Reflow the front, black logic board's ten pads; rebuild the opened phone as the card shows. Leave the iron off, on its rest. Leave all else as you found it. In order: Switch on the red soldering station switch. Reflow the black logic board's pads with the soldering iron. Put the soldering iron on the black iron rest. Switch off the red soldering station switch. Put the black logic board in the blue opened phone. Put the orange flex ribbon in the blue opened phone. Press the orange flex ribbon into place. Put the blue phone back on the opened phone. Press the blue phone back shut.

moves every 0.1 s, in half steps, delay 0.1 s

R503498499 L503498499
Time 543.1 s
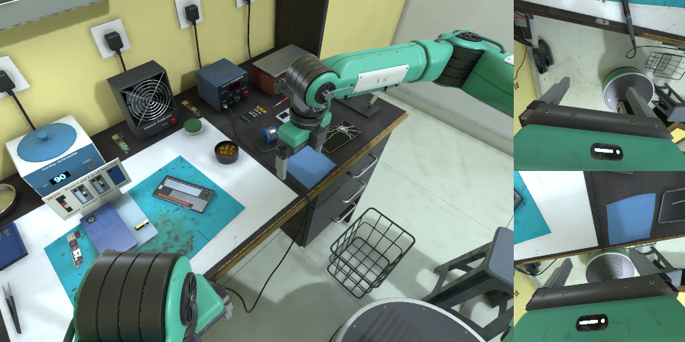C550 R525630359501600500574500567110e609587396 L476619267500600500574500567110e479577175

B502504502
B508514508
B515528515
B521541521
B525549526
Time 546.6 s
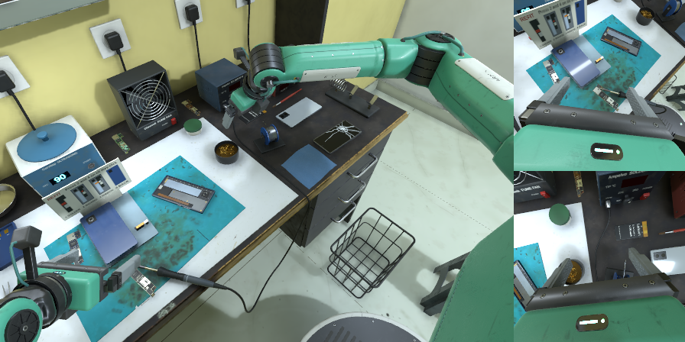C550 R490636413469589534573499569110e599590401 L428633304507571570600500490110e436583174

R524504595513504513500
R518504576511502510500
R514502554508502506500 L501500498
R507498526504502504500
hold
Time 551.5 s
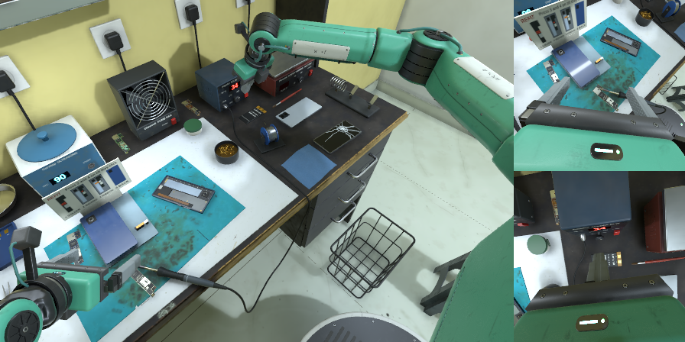C550 R489634435472592527570500572000e596589401 L428632304507570571600500490110e436582174

R472482395497486501540
R473490393499486502540
R476494387500486500540
R477496388500486500534
R477498388499486502500
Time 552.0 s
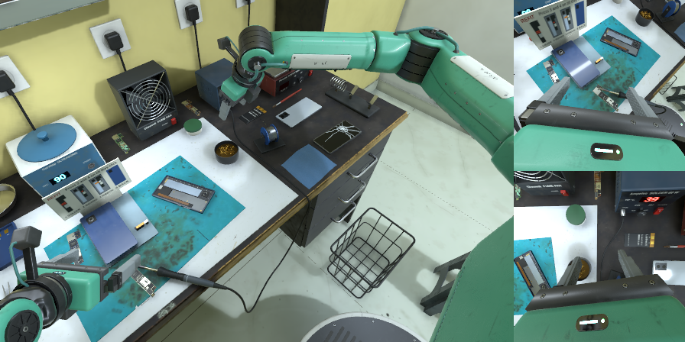C550 R482630406469592523560500580082e593587400 L428632304507570571599500490110e436582174

R478500391499486502500
R477500388499486502500
R477498388500486500500
R476498386500486500500
R477498388501486503500
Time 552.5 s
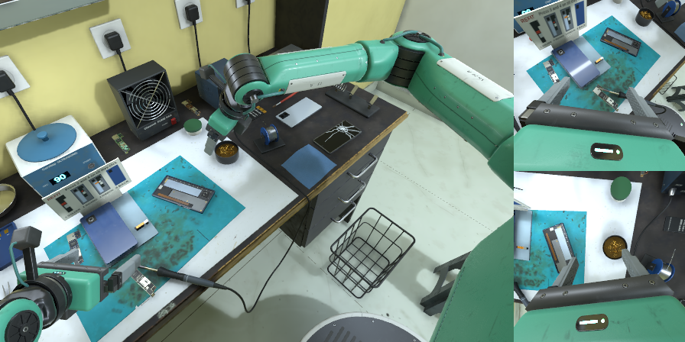C550 R476630377465592519549500587084e584588398 L428632304507570571599500490110e436582174

R478498386501486503500
R480500392499486502500
R478504391500486500500
R478510391500486500500
R479516394499486502500 L503498499
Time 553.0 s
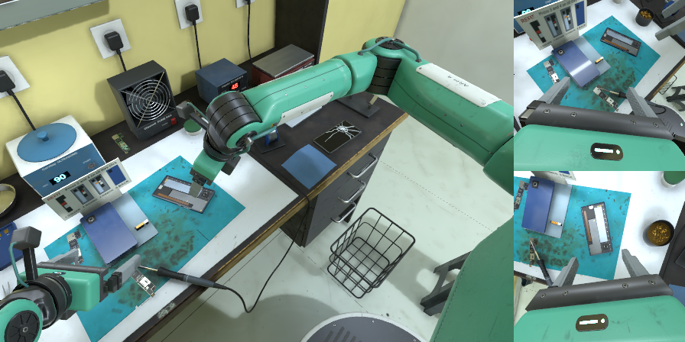C550 R469631347462591516538500593084e568588392 L428632304507570571599500490110e436582174

R479522394499486502500
R481526395499488502500
R480528392501488503500
R482530393502486501500
R482530397500486500500
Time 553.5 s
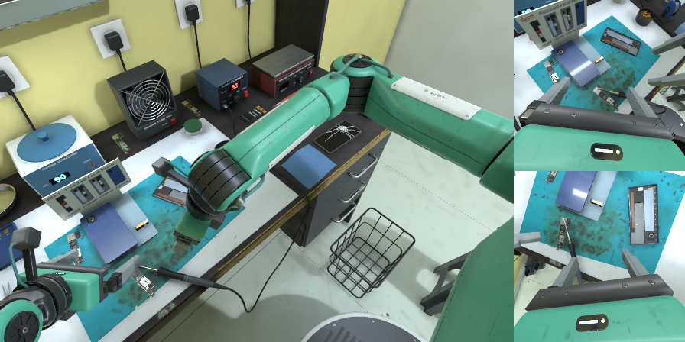C550 R463638318459591511527500596084e551591381 L428632304507570571600500490110e436582174

R485522419499490502500
R490516444499494502500
R497508470
hold
hold
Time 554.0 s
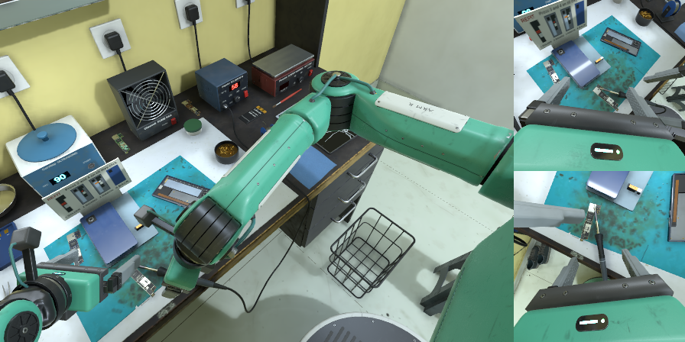C550 R460643302459591509520500598084e540594371 L428632304507570571599500490110e436582174

hold
hold
hold
hold
R503498504
